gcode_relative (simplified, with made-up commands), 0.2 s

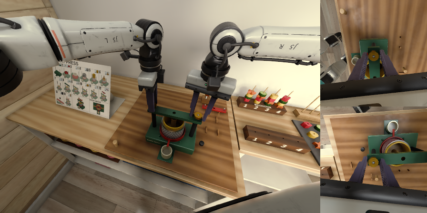R 399 -231 211, 1 0 -100, 68 73 0, 38. L 495 -74 209, 0 0 -100, 90 -43 0, 38. Base. Head -14 45. Camera 149 -19 549, 69 -17 -71, -24 -97 0

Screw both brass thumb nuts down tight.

T1 G91 G1 X0.0 Y0.0 Z0.0 A0.0 B0.0 C9.2 S16.0
T2 G91 G1 X0.0 Y0.0 Z0.0 A0.0 B0.2 C9.2 S15.7
